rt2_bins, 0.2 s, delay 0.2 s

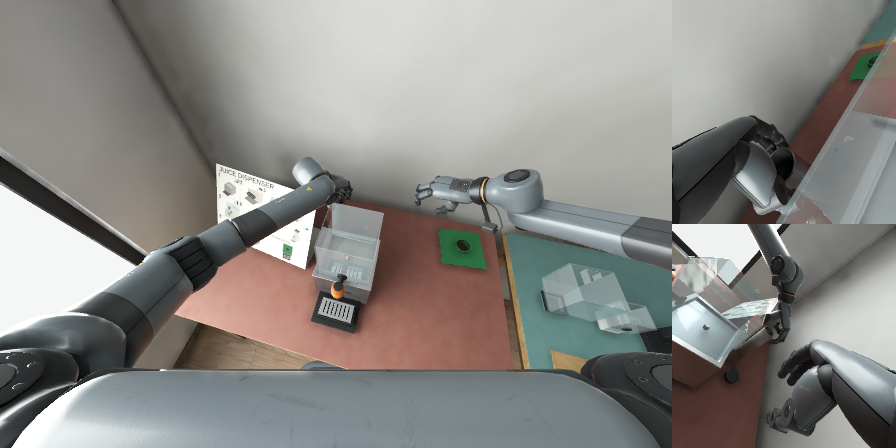R 557 -272 320, 31 7 -95, 47 86 21, 44, tips 16 16 124, 26 77 125, 6 77 125, -13 40 66. L 652 -8 223, 0 0 -100, -78 62 0, 58, tips 17 -10 124, 27 -84 125, 6 -84 125, -13 -40 67. Base. Head 0 55. Camera 122 0 841, 57 0 -82, 0 -100 0

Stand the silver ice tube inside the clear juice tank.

0 128 128 128 128 128 128 137 128 128 128 128 128 128 128 128 128 128 128 128 128 128 128 128 128 128 126 128 124 128 128 132 128 128 132 128 128 128 128 128 128 128 128 128
